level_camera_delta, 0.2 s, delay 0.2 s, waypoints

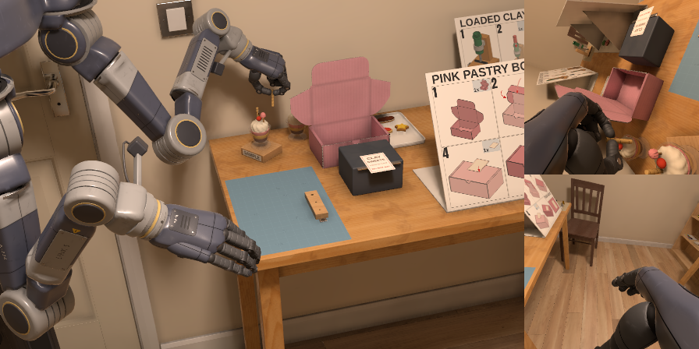R -116 626 834, 16 89 42, 98 -8 -19, 96, tips 15 -12 123, 21 106 124, 4 106 125, -13 107 122, -28 104 102. L -19 669 1519, 13 93 34, -97 4 24, 0, tips 17 -35 106, 19 -53 108, 6 -44 69, -10 -40 62, -22 -40 56. Base. Camera 828, -4 51 86, 100 7 0

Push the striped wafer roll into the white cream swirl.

L530520570501500499500t500500500i500501499m500500500r500500500l500500500 B500500500
